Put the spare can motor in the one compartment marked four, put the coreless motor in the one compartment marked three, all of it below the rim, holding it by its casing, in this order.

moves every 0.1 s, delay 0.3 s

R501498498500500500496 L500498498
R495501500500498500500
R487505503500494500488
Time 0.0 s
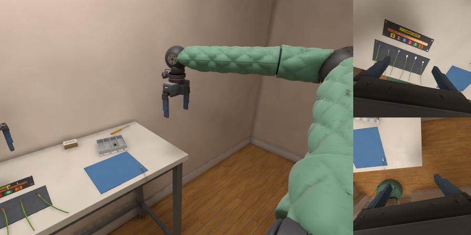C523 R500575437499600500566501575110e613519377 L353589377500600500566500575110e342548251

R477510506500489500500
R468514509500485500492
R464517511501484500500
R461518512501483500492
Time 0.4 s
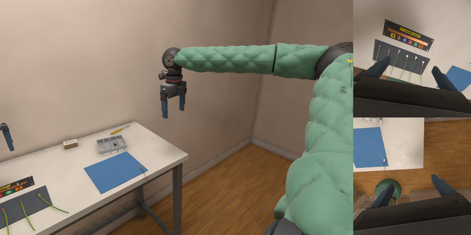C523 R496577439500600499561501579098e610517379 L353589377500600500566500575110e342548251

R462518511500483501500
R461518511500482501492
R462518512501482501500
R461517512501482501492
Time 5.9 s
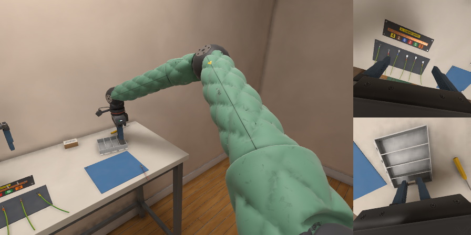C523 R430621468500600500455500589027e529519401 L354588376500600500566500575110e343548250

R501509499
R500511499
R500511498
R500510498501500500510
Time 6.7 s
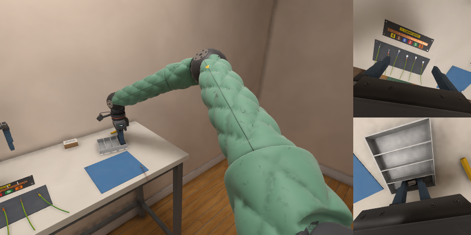C523 R430629468500600500456500590027e528522402 L354588376500600500566500575110e343548250

hold
hold
hold
hold
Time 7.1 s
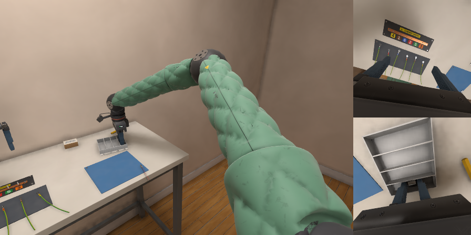C523 R430629468500600500455500590030e528522402 L354588376500600500566500575110e343548250

hold
R501486499
R501475498
R503471495500504500500
R506475490500508500497
R510484485500512500500
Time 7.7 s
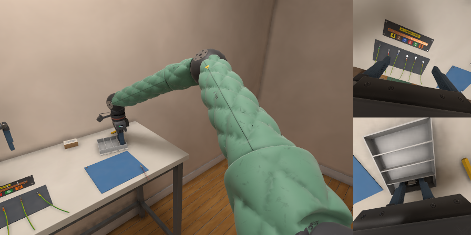C523 R430628468500600500455500590036e528521402 L354588376500600500566500575110e343548250

R512495481500516500500e501493498
R513499480500518500500
R513499479500518500500
R514499479500518499500
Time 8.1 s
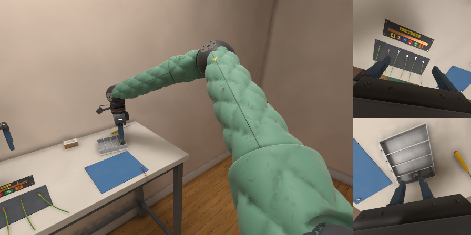C523 R432618465500600500466499594033e534515400 L354588376500600500566500575110e343548251

R513499479500518500496
R513498479500518500500
R514499480500517500500
R512499480500517500500
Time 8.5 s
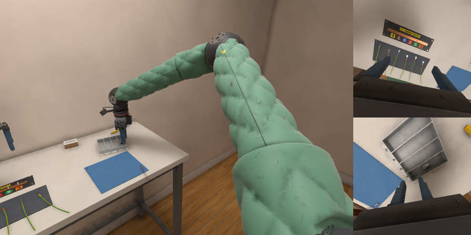C523 R438619456500600501492499600033e539510398 L354589377500600500566500575110e343548251

R513499480499518500497
R513498479499518500500
R512498479500517500500
R512499480500517500500
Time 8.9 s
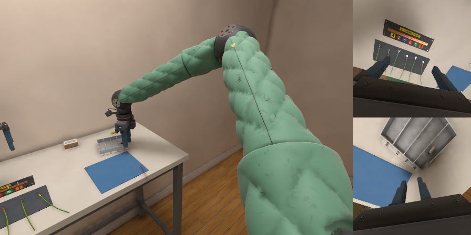C523 R443619448500600501519499598029e545505396 L354589377500600500566500575110e342548251

R513499480500517500497e497493497
R514499479500518499500
R513498479500518499500
R513499479500517500500
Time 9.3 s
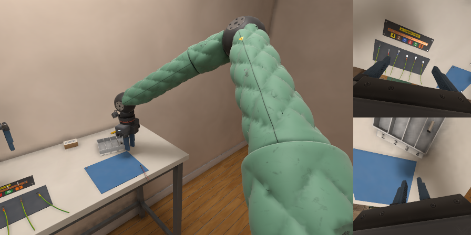C523 R449620439500600500545500590026e550500394 L354589377500600500566500575110e342548251

R513499479500517500497
R513499480500518500500
R513499480500518500500
R512498481500517500500e503500499
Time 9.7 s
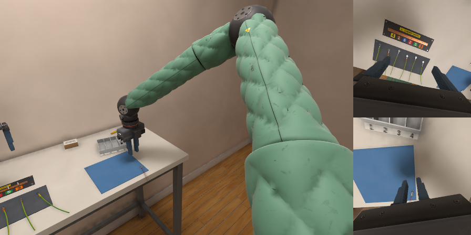C523 R454620431500600500567500574023e553494390 L354589377500600500566500575110e343548251

R512499482500515500500e508507503
R510499485500512500500e505507504
R507499489500509500500
R503498493500505500500
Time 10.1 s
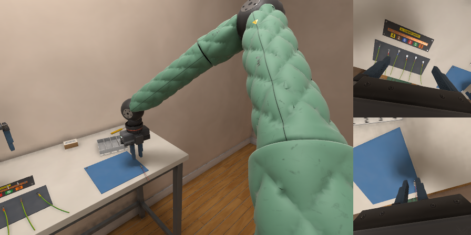C523 R460620423500600501584500554020e557490387 L354589377500600500566500575110e343548251

hold
hold
hold
R502509500500498500500
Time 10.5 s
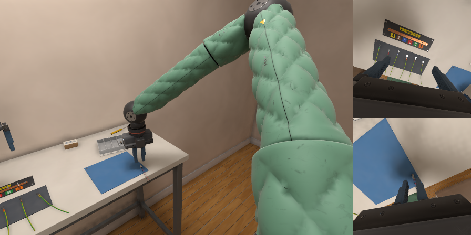C523 R462621418500600500591500542020e560490386 L354589377500600500566500575110e342548251

R503518501499496500500
R502518501
R501513500
R500506499501500500500
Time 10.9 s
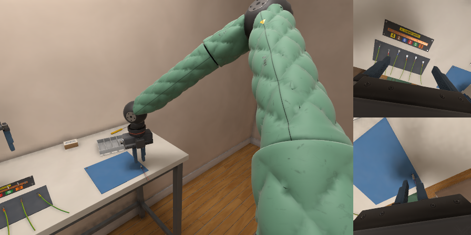C523 R463623419500600500590500543020e560491387 L354589377500600500566500575110e342548251

hold
hold
R501498499500500500496
hold
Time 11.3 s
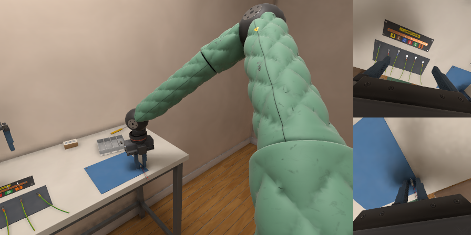C523 R463630419500600500589500545020e558494389 L354589377500600500566500575110e342548251

hold
R500498498500500500496
hold
R500498499500500500497
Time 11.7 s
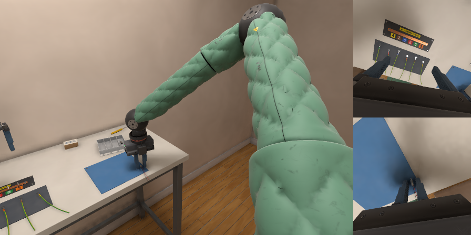C523 R463630419500600500589500545016e558494389 L354589377500600500566500575110e342548251

R500498499
R500498499501500500497
hold
R501498499500500500500
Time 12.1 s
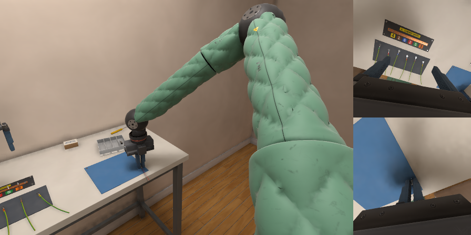C523 R463630419500600499589500545008e558494389 L354589377500600500566500575110e342548251

hold
hold
R500498498500500500506
hold
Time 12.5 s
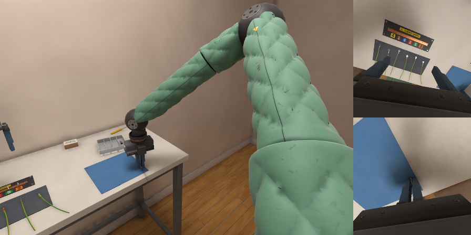C523 R463630419500600500589500545006e558494389 L354589377500600500566500575110e342548251

hold
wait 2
R497488503
R493477507
R489469511
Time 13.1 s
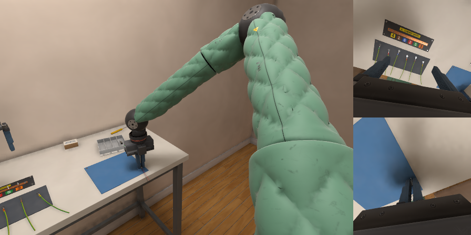C523 R463630419500600500589500545006e558494389 L354589377500600500566500575110e342548251

R485468516e486497500
R479477525501500500500
R473489531502500500500
R469496536
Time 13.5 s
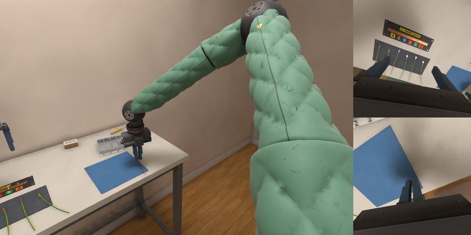C523 R459620423500600499589500545006e559493388 L354589377500600500566500575110e342548251

R469498537502500501500
R469498537
R469497537502500501500
R468498537503500501500e455522510
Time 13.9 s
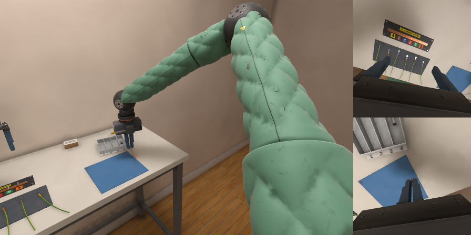C523 R448616438500600501589499545006e549494390 L354589377500600500566500575110e343548251

R469498536503500502500e454523509
R468498537
R470499537502500501500
R473499531503500501500
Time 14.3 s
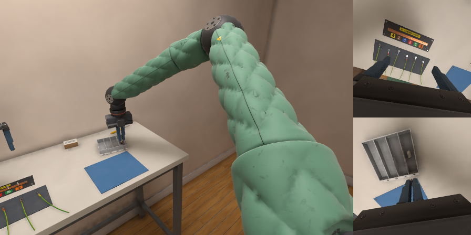C523 R434616454499600503589500545006e534500394 L354589377500600500566500575110e343548251

R479500525
R487504515
R494509507
R499512501
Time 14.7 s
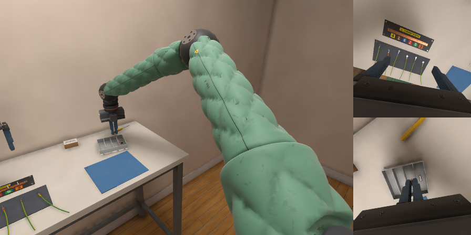C523 R422616469498600505589500545006e520508396 L354589377500600500566500575110e343548250

R500513499
R501508498
hold
R500497499
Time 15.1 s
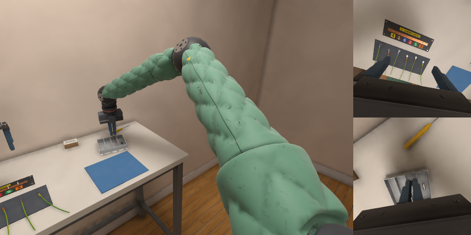C523 R419621473497600506589500545006e514514397 L354588376500600500566500575110e343548250

hold
hold
R500499498
R500501498
R500503498
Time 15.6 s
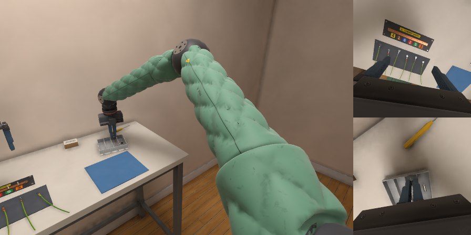C523 R419623473497600506589500545006e514515398 L354588377500600500566500575110e343548251

R500503499
R500503499
R501503498
R501504498
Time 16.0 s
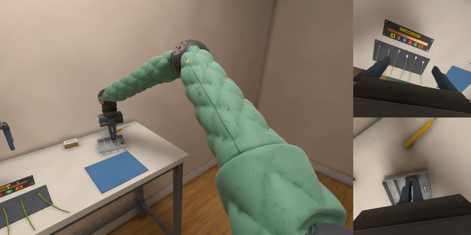C523 R419624473497600506589500545006e513516398 L354589377500600500566500575110e343548251

R500504498
R500504498
R500503499
R501502499500500500510
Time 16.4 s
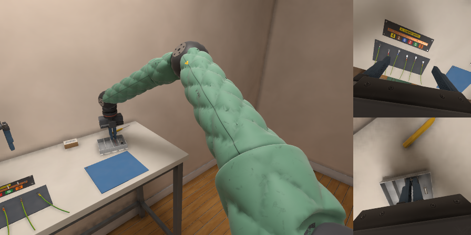C523 R419627473497600506589500545006e513517398 L354588377500600500566500575110e343548251

R501500498501500500503
hold
R500498499500500500500
hold
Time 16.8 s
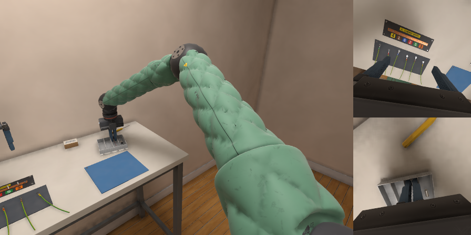C523 R419629473497600506589500545006e513518398 L354589377500600500566500575110e343548250

hold
hold
hold
hold
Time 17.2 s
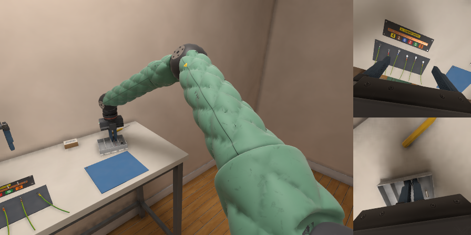C523 R419629473497600506589500545008e512518399 L354588377500600500566500575110e343548251

hold
R501488498
R501479498e491500498
R501473498
R502473497
R506471494
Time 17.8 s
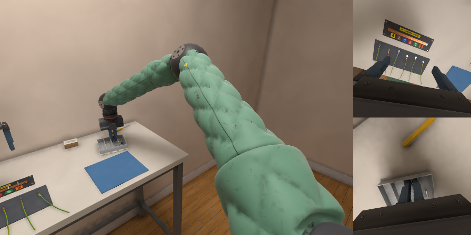C523 R419628473497600506589500545008e513517398 L354589376500600500566500575110e343548250

R511468490500500500534
R515464486
R516464485500500500540e520495501
R513469487500500500535e516502503
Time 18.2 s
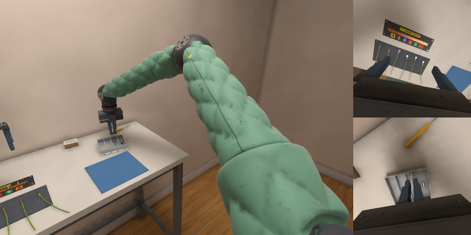C523 R420617472497600506589500545008e516511397 L354589376500600500566500575110e343548251

R510478491
R504488495
hold
R500498498
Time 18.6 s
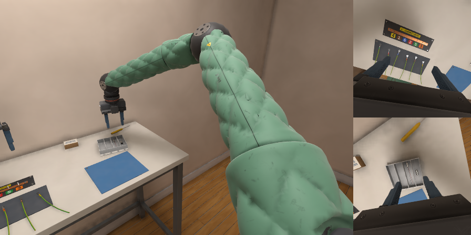C523 R426603467497600507589500545060e528504395 L354589377500600500566500575110e343548251

hold
L501498498
hold
hold
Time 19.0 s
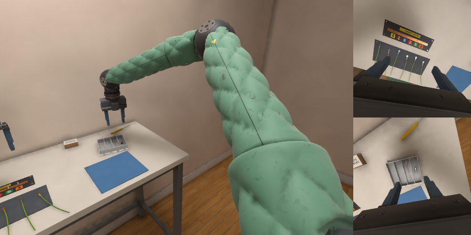C523 R427600465497600506589500545060e530503395 L354589377500600500566500575110e343548251

R500497498
hold
hold
hold
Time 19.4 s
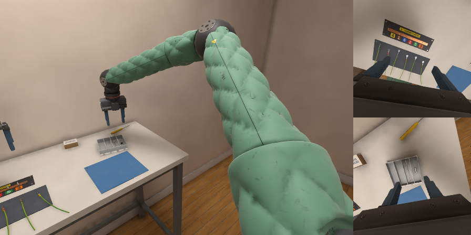C523 R427600465497600506589500545060e530502395 L354589377500600500566500575110e343548251

hold
hold
hold
hold
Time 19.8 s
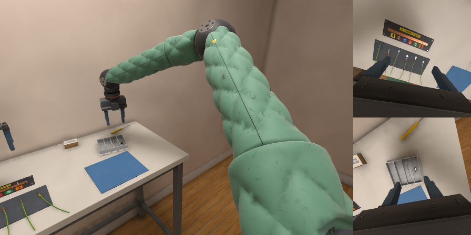C523 R427600465497600506589500545060e530502395 L354589377500600500566500575110e343548251

hold
hold
hold
hold
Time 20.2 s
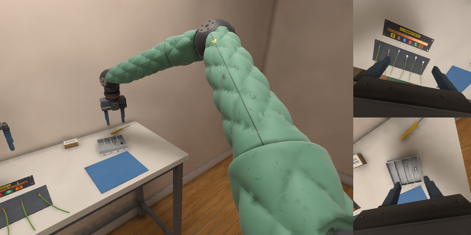C523 R427600465497600506589500545060e530502395 L354589377500600500566500575110e343548251

done
